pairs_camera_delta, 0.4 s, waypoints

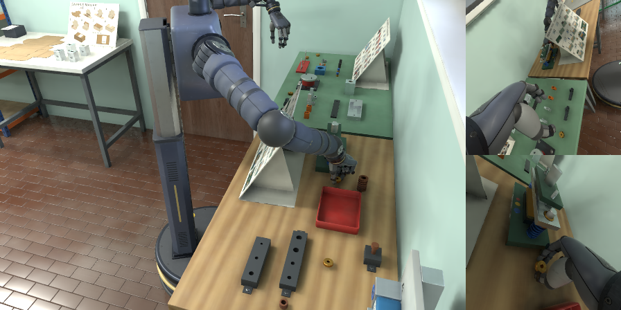R 377 83 1371, 4 83 56, 69 -43 58, 21, tips 15 28 125, 24 62 126, 7 64 125, -10 40 61, -21 40 55. L 209 -526 1783, 4 83 56, -45 -49 75, 57, tips 15 -11 124, 24 -82 125, 6 -83 126, -10 -40 66, -21 -40 59. Base. Camera 1672, -4 -83 -56

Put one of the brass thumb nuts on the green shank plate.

R: position x=+0 y=-4 z=-3 rotation rx=+0.6 ry=-0.2 rz=+0.2 grip=-14 thumb thumb_x=+2 thumb_y=+15 thumb_z=-4 index index_x=-2 index_y=-9 index_z=-2 middle middle_x=+0 middle_y=-7 middle_z=-2 ring ring_x=+0 ring_y=+1 ring_z=-5 little little_x=+0 little_y=+1 little_z=-3 | L: position x=-1 y=+0 z=+1 grip=+1 thumb thumb_x=+0 thumb_y=+0 thumb_z=+0 index index_x=+0 index_y=+0 index_z=+0 middle middle_x=+0 middle_y=+0 middle_z=+0 ring ring_x=+0 ring_y=+0 ring_z=+0 little little_x=+0 little_y=+0 little_z=+0 | base forward=+0 left=+0 turn_left=+0.0
